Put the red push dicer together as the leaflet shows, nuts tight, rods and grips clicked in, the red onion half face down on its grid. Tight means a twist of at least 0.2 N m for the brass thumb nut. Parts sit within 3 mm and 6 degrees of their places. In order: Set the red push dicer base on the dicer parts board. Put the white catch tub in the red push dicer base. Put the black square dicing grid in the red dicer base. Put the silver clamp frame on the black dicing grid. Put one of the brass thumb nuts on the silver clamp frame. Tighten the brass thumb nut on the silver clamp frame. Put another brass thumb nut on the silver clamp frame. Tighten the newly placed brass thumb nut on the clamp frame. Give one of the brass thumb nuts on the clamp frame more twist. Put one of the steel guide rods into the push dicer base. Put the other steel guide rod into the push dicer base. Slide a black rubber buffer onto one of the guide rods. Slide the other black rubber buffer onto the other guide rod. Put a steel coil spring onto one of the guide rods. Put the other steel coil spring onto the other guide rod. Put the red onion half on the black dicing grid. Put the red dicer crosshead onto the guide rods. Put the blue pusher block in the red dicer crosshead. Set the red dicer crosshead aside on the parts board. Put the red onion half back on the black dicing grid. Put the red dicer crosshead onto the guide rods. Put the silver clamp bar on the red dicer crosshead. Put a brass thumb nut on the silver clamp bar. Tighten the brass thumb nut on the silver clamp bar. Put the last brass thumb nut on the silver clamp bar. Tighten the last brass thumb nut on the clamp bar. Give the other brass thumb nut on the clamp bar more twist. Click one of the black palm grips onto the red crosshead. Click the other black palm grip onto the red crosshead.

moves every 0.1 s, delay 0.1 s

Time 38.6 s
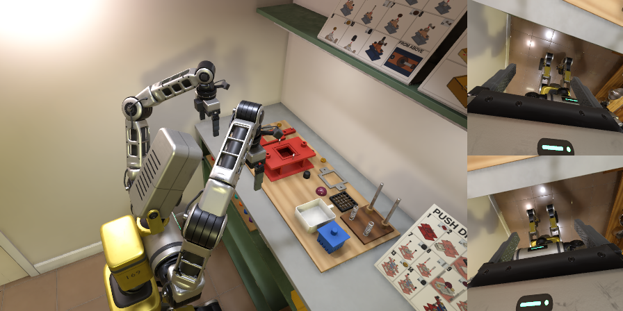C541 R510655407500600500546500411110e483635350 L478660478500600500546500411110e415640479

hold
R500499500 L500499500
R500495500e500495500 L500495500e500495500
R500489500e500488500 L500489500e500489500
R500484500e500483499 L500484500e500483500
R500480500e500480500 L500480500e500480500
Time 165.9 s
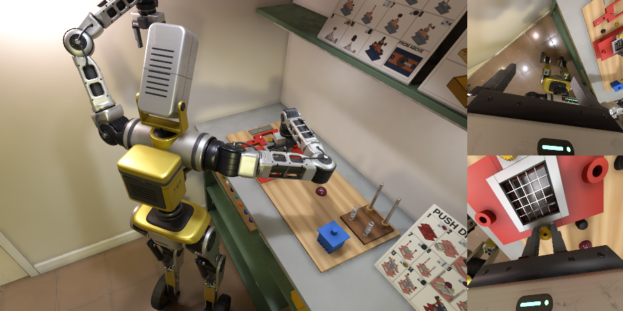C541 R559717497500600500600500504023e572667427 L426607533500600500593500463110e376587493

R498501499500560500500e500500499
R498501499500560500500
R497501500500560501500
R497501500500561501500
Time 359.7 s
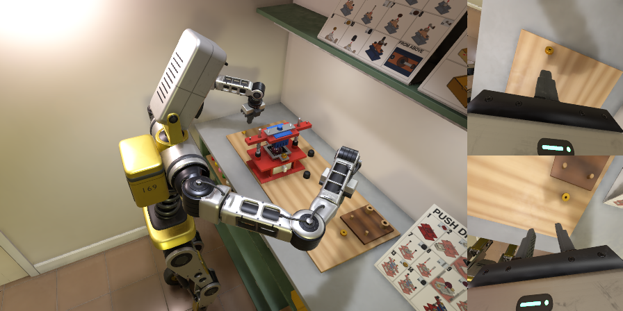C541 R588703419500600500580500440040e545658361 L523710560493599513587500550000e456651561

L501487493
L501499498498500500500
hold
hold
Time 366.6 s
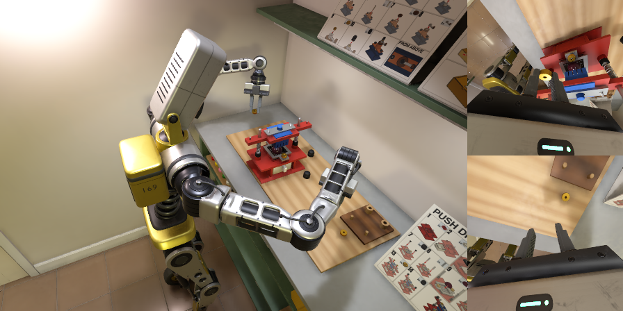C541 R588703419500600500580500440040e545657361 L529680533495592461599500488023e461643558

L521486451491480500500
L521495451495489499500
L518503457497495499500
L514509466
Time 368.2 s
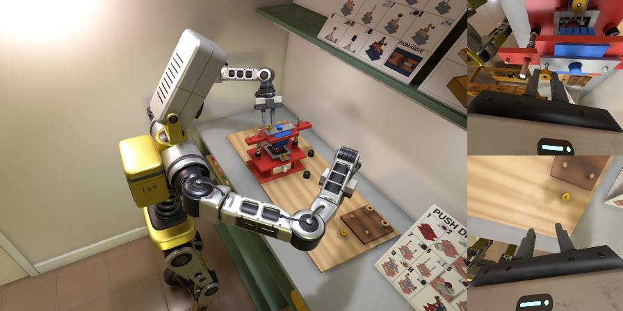C541 R588703419500600500580500440040e545658361 L540683505507587451599500514023e468645554

L500505500
L500504500
L500504500
L500503500
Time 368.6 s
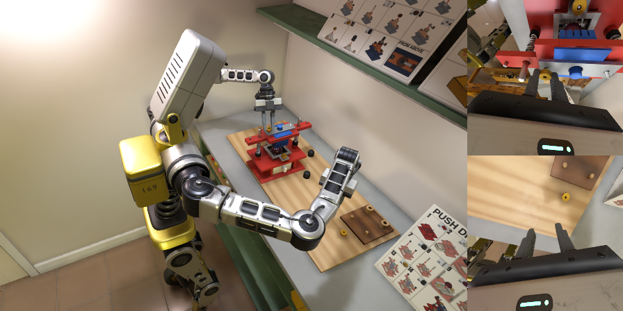C541 R588703419500600500580500440040e545658361 L540685505507587451599500514023e468646555

L500502500
hold
hold
L500500500500500500500
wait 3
L500500500500500500514
L500500500500500500509
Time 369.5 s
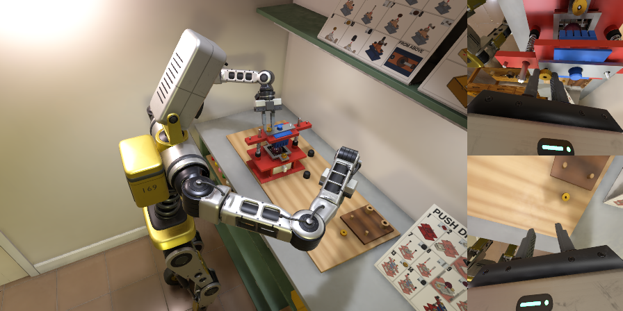C541 R588703419500600500580500440040e545658361 L540685505507587451599500514023e468646555

hold
hold
hold
hold
L500492499500500500504
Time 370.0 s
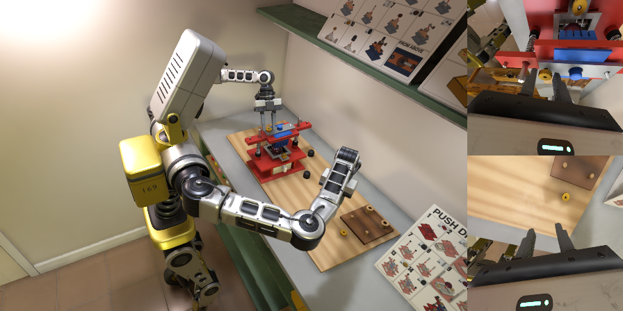C541 R588703419500600500580500440040e545658361 L540685505507587451599500514032e468646555

L500485499502499501500
L501488500511494502500
L501496502521490504500
L500499504527487507500
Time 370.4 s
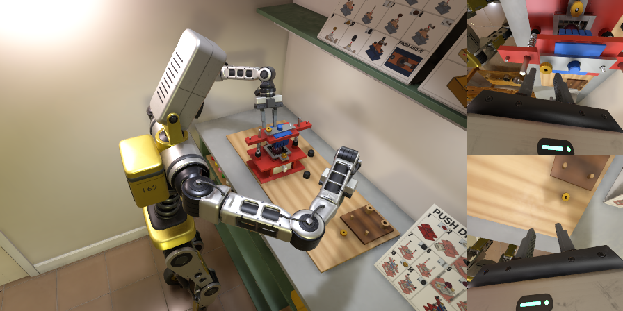C541 R588703419500600500580500440040e545658361 L540681505508594466597500522036e471640552

L499500504529485509500
L499502502523488507500
L500503499514493505500e513486484
L500505499506497503500
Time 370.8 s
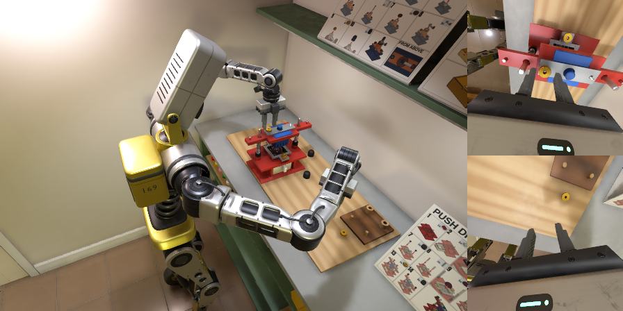C541 R588703419500600500580500440040e545658361 L540682506500600499592500539036e478631544

L500507499502499501500
L500508500
L499509500
L499509500
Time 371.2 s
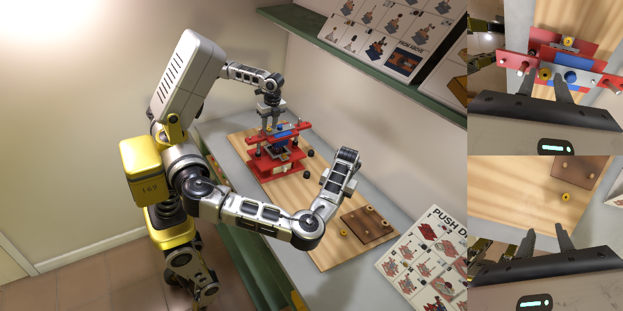C541 R588703419500600500580500440040e545658361 L540685506500600501592500539036e479632543

L500507500
L501505500
hold
L500501500
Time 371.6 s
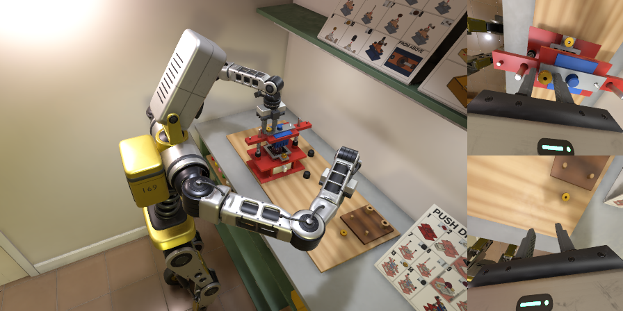C541 R588703419500600500580500440040e545658361 L540687506500600500592500539036e479633544

hold
hold
L500500500500511500464
L500500500500524500500
L500500500500540500500
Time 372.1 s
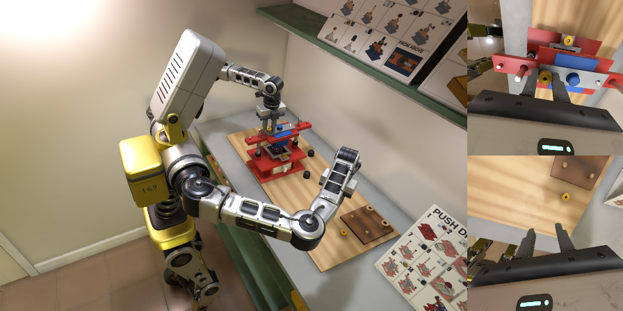C541 R588703419500600500580500440040e545658361 L540687506500600501597500523024e479634544

L500500500500552500500e501504501
L500500500500557500500
L500500500499559501500
L500500500499559501500e500504501
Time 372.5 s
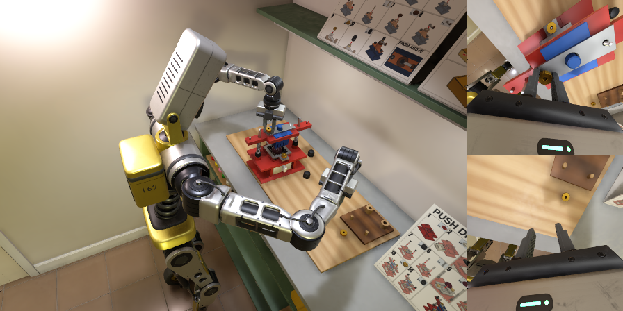C541 R588703419500600500580500440040e545658361 L540687506500600500583500445024e480636545

L500500500500559500500
L500500500500559500500
L500500500500559500500
L500500500500559500500e500504501
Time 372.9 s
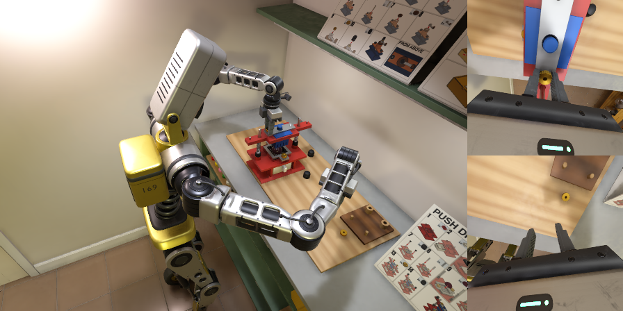C541 R588703419500600500580500440040e545658361 L540687506500600500511500401023e480639545

L500500500500559500500
L500500500500559500500
L500500500500559500500e501503500
L500501500500559500500
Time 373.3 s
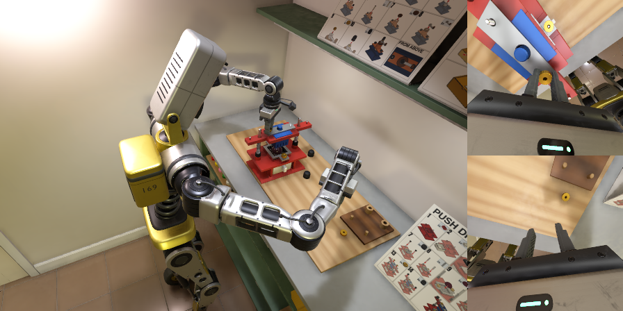C541 R588703419500600500580500440040e545658361 L540687506500600500430500428023e480640545

L500501500500559501500
L500501500500559501500e501504500
L500501500500559500500
L500501500500559500500
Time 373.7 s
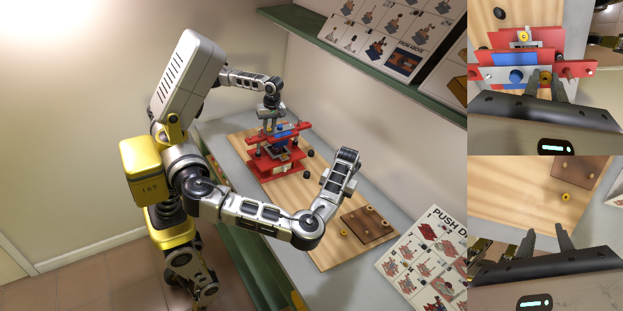C541 R588703419500600500580500440040e545658361 L540687506500600500400500508023e481642545

L500501500500559501500e500501500
L500501500500559501500
L500501500500559500500
L500501500500559500500
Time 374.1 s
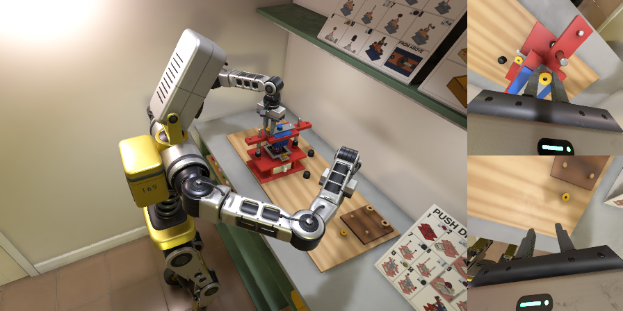C541 R588703419500600500580500440040e545658361 L540687506500600500443500582023e481644545

L500501500500559501500e500502500
L500501500500559501500
L500501500500555500500
L500501500500534500500
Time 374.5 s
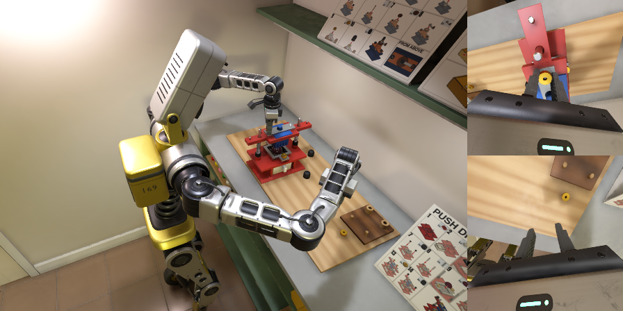C541 R588703419500600500580500440040e545658361 L540687506500600500524500597023e481645545

L500501500500512500500
L500501500500502500500
hold
L500501500500498500514
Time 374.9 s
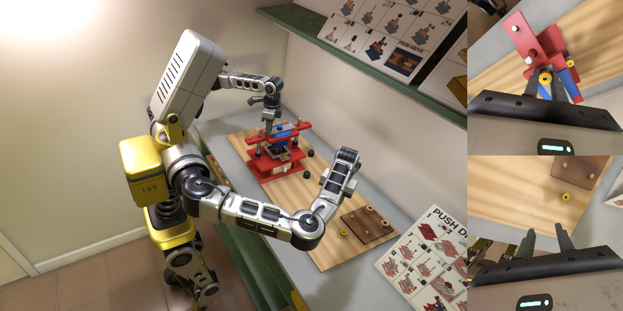C541 R588703419500600500580500440040e545658361 L540687506500600500535500594023e481645545

L500501500500489500509
L500500500500476500500
L500500500500460500500e499495500
L500500500500447500500
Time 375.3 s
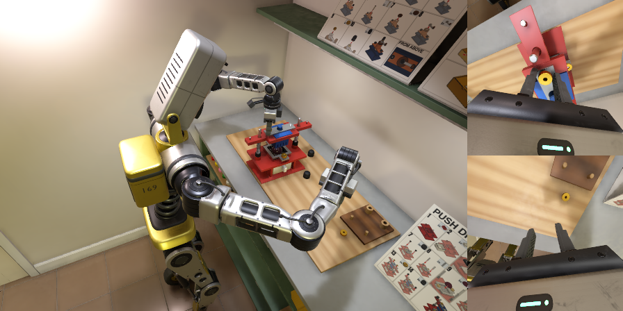C541 R588703419500600500580500440040e545658361 L540688505500600500502500600032e481645545

L500500501501442500500
L500500500500441500500e499496500
L500500500500441500500
L500500501500441500500
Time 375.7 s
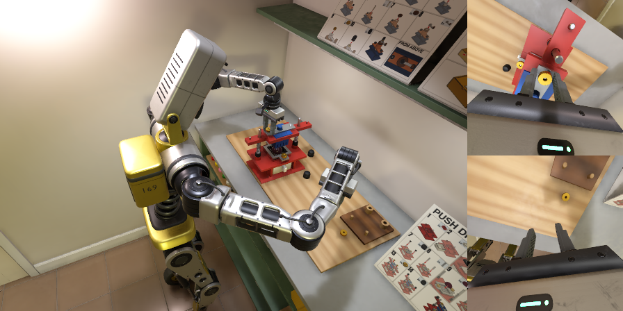C541 R588703419500600500580500440040e545658361 L540688506500600500424500565032e481643545

L500500500501441500500e499496500
L500500500501440500500
L500500500500441500500
L500500500500441500500e499496500
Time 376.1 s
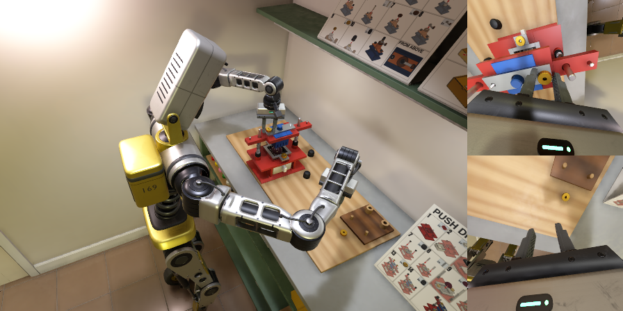C541 R588703419500600500580500440040e545658361 L540688506500600500401500483032e481642545

L500500500500441500500
L500500500500441500500
L500500500500441500500e498494500
L500500500500440500500
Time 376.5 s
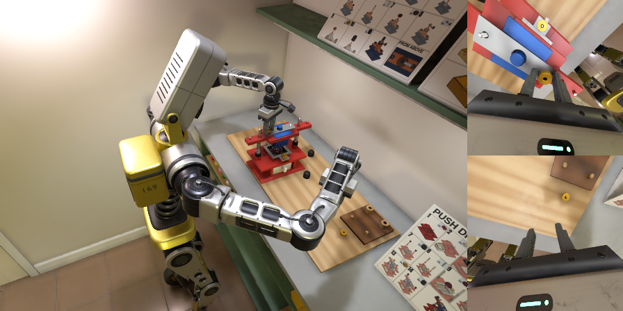C541 R588703419500600500580500440040e545658361 L540688506499600500450500413032e480640545

L500500500501440500500
L500500500501441500500e499494499
L500500500500441500500
L500500500500441499500
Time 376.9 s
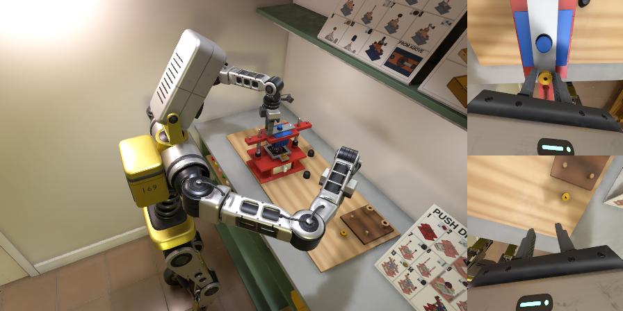C541 R588703419500600500580500440040e545658361 L540688506499600500536501407032e480638545

L500500500500441499500e499493499
L500500500500441500500
L500500500500441500500
L501500500500441500500
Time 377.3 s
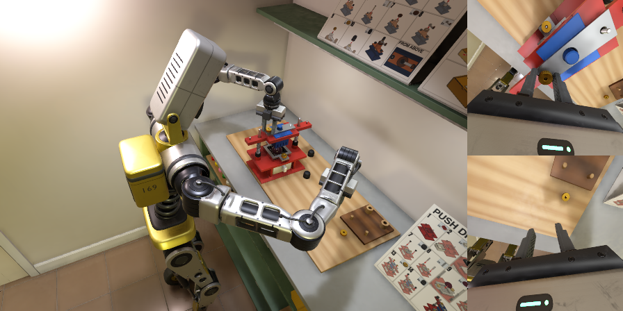C541 R588703419500600500580500440040e545658361 L540688506500600500595500468032e479636545

L500500500500441500500e499492498
L500500500500445500500
L500500500501465500500
L500500500500487500500
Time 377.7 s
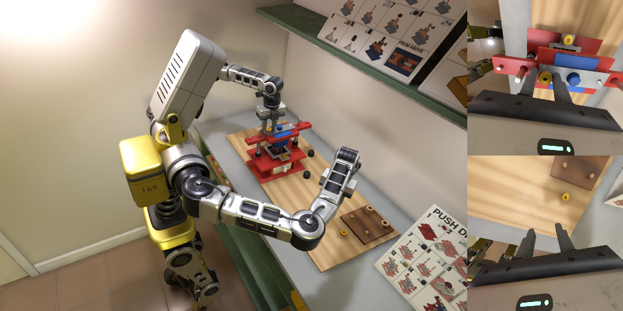C541 R588703419500600500580500440040e545658361 L540688506499600500592500540032e479633544

L500500500
hold
L500500500500502500468
L500500500500511500500
